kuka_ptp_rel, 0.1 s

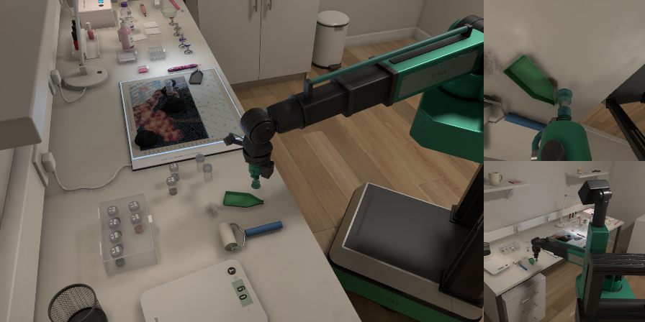R joints -52 84 95 95 0 -84 52, 462 524 26, 0 0 -100, 0 -100 0, 40. Torso joints 537. Camera 165 1169 752, 34 -66 -67, -89 -46 0

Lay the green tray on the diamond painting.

PTP_REL {A1 -0.33, A2 -0.09, A3 5.5, A4 5.5, A5 0.00, A6 0.08, A7 0.33}
